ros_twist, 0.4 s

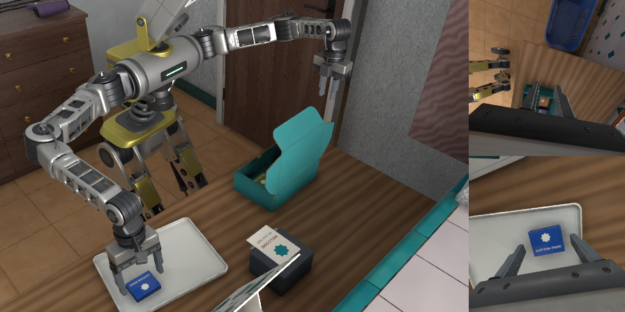R 483 -513 40, 17 -4 -99, -21 -98 0, 89. L 529 259 226, 1 -1 -100, 100 -8 1, 29. Base. Camera 1043 -920 928, -47 64 -61, 79 61 3

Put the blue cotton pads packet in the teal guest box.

right_twist: {linear: {x: -0.001, y: 0.000, z: -0.038}, angular: {x: 0.00, y: 0.00, z: 0.00}}
right_gripper: {position: 0.089}
left_twist: {linear: {x: 0.000, y: 0.000, z: 0.000}, angular: {x: 0.00, y: 0.00, z: 0.00}}
left_gripper: {position: 0.029}
cmd_vel: {linear: {x: 0.000, y: 0.000}, angular: {z: 0.000}}
